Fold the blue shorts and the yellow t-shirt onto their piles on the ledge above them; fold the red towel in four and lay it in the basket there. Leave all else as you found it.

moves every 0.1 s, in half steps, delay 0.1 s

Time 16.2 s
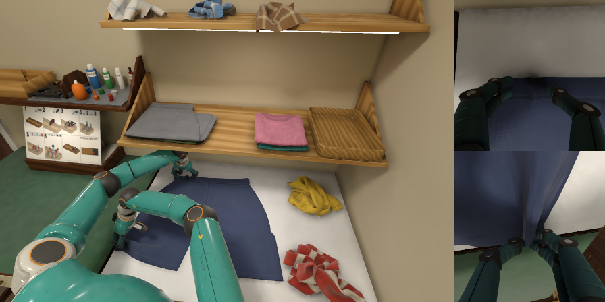C538 R398703371464593491487486402000t500490646i512508646m488504647e482633340 L444703460494593536598512487053t500536645i512466646m488465646e392648391

L492502501
L493502499498500499500
L493500499500500497500
L493500502500500497500
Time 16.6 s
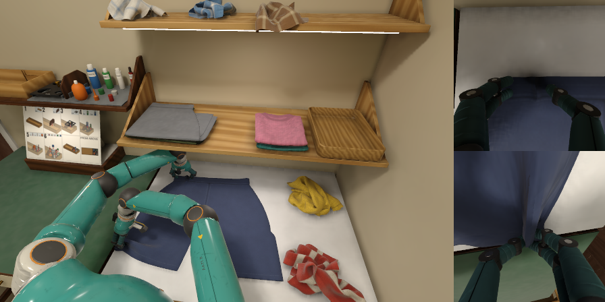C538 R398703371464593491487486402000t500490646i512508646m488504647e482633340 L442703460495593535599510487053t500536645i512466646m488465646e390648391

L496502502
L499502502498500499500
L500502500
L498504499
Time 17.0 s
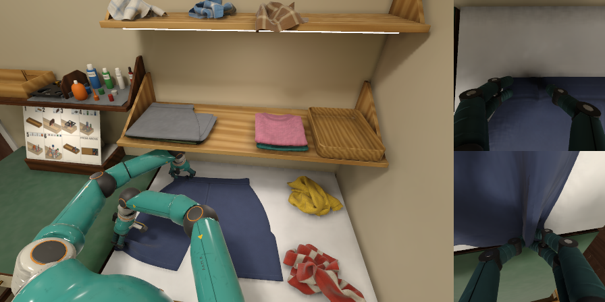C538 R398703371464593491487486402000t500490646i512508646m488504647e482633340 L442703460497594535599508487053t500536645i512466646m488465646e389649390

L500508500
L499510502
L500510500
L500508500
